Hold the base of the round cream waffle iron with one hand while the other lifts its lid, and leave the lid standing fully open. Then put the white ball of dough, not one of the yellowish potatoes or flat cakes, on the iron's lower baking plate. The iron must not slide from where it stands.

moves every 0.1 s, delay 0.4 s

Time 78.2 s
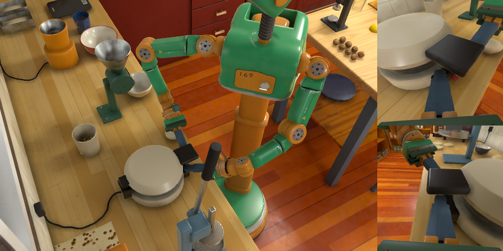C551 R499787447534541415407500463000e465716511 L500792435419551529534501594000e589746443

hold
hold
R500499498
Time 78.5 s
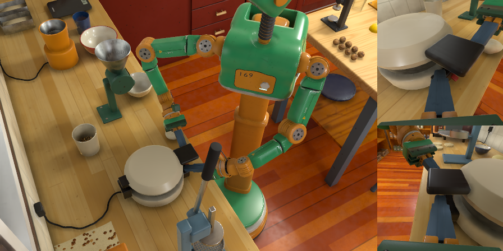C551 R499787447534541415407500463000e465716511 L500792435419551529534501594000e589746443

R500496498
R500493498
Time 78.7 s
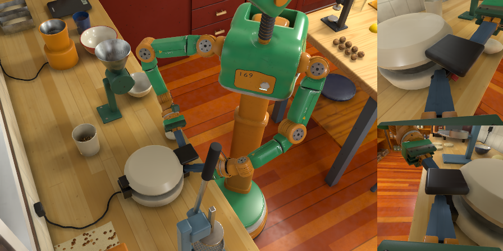C551 R498787447534541415407500463000e465716511 L500792435419551529534501594000e589746443

R500489499
R500482499499499500500
R499475498498499499500
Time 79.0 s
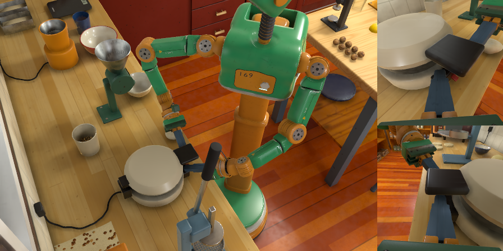C551 R499786447534541415407500463000e465715512 L500792435419551529534501594000e589746443

R498468497498499499500
R496462497498499499500
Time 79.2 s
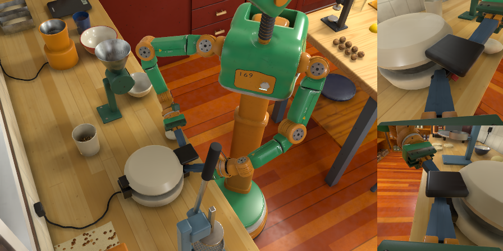C551 R499785447534541415407500463000e465715512 L500792435419551529534501594000e589746443

R493459495
R490458493498501500500
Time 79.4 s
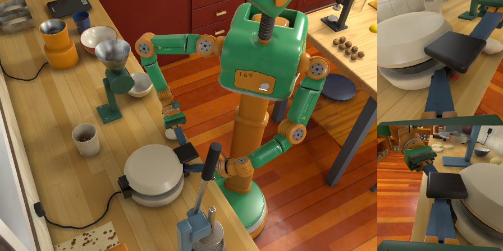C551 R499781447534541415407500463000e465712514 L500792435419551529534501594000e589746443

R486458491499502500500
R483460489500503500500
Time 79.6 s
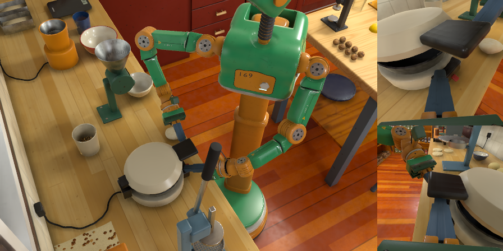C551 R498772447535540415408500462000e466703520 L500792435419551529534501594000e588746443

R479462487501505500500
R476464485501506500500
